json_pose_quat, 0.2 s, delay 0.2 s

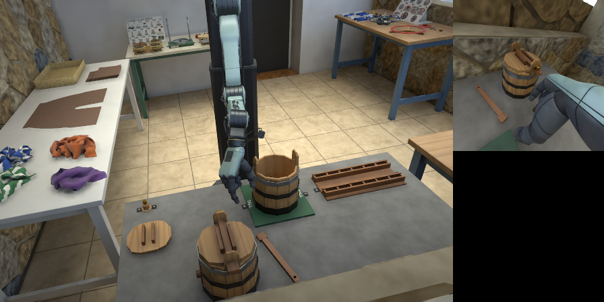R 725 39 176, 14 33 -93, 77 -63 -11, 46, tips 19 14 149, 19 106 150, 8 52 90, -13 49 80. Base. Camera 1584 55 935, -83 -7 -56, -3 100 -8
{"arm": {"position": [0.725, 0.039, 0.176], "rotation": [0.122, -0.893, -0.410, -0.137], "gripper": 0.046, "thumb": [0.019, 0.014, 0.149], "index": [0.019, 0.106, 0.150], "middle": [0.008, 0.052, 0.090], "ring": [-0.013, 0.049, 0.080]}, "base": [0.000, 0.000, 0.000]}

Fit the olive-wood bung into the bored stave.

{"arm": {"position": [0.738, -0.032, 0.100], "rotation": [0.090, -0.912, -0.270, -0.295], "gripper": 0.024, "thumb": [0.019, 0.029, 0.149], "index": [0.020, 0.089, 0.150], "middle": [0.008, 0.052, 0.089], "ring": [-0.014, 0.048, 0.080]}}
